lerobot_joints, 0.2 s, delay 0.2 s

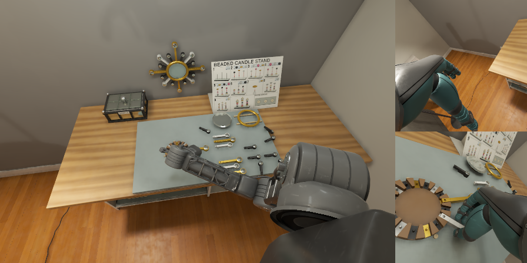R joints -9 12 3 106 -23 -105 98, 366 -421 36, 2 3 -100, -26 -96 -4, 17, tips 14 30 125, 24 62 125, 6 62 125, -10 43 56. L joints 77 37 -58 111 53 -100 60, 548 119 442, 0 0 -100, -100 0 0, 96, tips 15 12 123, 21 -106 124, 4 -106 125, -13 -107 122. Torso joints 540. Base. Head -68 54. Camera 188 -68 815, 22 -55 -81, -93 -38 0
{"right_j1.pos": -8.6, "right_j2.pos": 12.0, "right_j3.pos": 3.4, "right_j4.pos": 106.3, "right_j5.pos": -22.6, "right_j6.pos": -105.0, "right_j7.pos": 98.2, "right_grip.pos": 18, "right_thumb_x.pos": 13.7, "right_thumb_y.pos": 29.9, "right_thumb_z.pos": 125.0, "right_index_x.pos": 23.8, "right_index_y.pos": 61.9, "right_index_z.pos": 125.5, "right_middle_x.pos": 6.1, "right_middle_y.pos": 62.0, "right_middle_z.pos": 125.3, "right_ring_x.pos": -10.4, "right_ring_y.pos": 43.0, "right_ring_z.pos": 55.7, "left_j1.pos": 76.7, "left_j2.pos": 37.2, "left_j3.pos": -58.3, "left_j4.pos": 111.4, "left_j5.pos": 53.1, "left_j6.pos": -99.7, "left_j7.pos": 59.8, "left_grip.pos": 100, "left_thumb_x.pos": 15.0, "left_thumb_y.pos": 12.0, "left_thumb_z.pos": 123.1, "left_index_x.pos": 21.1, "left_index_y.pos": -105.6, "left_index_z.pos": 124.2, "left_middle_x.pos": 4.0, "left_middle_y.pos": -106.2, "left_middle_z.pos": 125.3, "left_ring_x.pos": -12.6, "left_ring_y.pos": -106.9, "left_ring_z.pos": 121.5, "t1.pos": 539.8, "forward.pos": 0.0, "left.pos": 0.0, "turn_left.pos": 0.0, "pan.pos": -67.9, "tilt.pos": 53.8}

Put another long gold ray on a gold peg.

{"right_j1.pos": -10.1, "right_j2.pos": 13.5, "right_j3.pos": 3.7, "right_j4.pos": 111.5, "right_j5.pos": -21.5, "right_j6.pos": -106.9, "right_j7.pos": 94.5, "right_grip.pos": 17, "right_thumb_x.pos": 14.9, "right_thumb_y.pos": 30.9, "right_thumb_z.pos": 124.0, "right_index_x.pos": 23.9, "right_index_y.pos": 61.2, "right_index_z.pos": 125.8, "right_middle_x.pos": 6.1, "right_middle_y.pos": 62.6, "right_middle_z.pos": 125.6, "right_ring_x.pos": -9.9, "right_ring_y.pos": 40.0, "right_ring_z.pos": 64.5, "left_j1.pos": 76.7, "left_j2.pos": 37.2, "left_j3.pos": -58.3, "left_j4.pos": 111.5, "left_j5.pos": 53.1, "left_j6.pos": -99.7, "left_j7.pos": 59.8, "left_grip.pos": 100, "left_thumb_x.pos": 15.0, "left_thumb_y.pos": 12.0, "left_thumb_z.pos": 123.1, "left_index_x.pos": 21.1, "left_index_y.pos": -105.6, "left_index_z.pos": 124.2, "left_middle_x.pos": 4.0, "left_middle_y.pos": -106.2, "left_middle_z.pos": 125.3, "left_ring_x.pos": -12.6, "left_ring_y.pos": -106.9, "left_ring_z.pos": 121.5, "t1.pos": 539.9, "forward.pos": -0.1, "left.pos": 0.0, "turn_left.pos": 0.0, "pan.pos": -67.8, "tilt.pos": 53.8}
